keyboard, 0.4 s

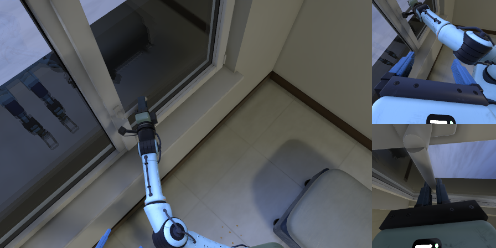R -173 1001 577, -18 17 97, -15 -98 15, 17. L -182 900 46, 21 57 79, 86 28 -43, 94. Camera 2169, 0 90 43, 100 0 0

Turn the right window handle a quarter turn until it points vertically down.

R> a5 f25 s6 k12 j11 x17 L> a3 f1 w3
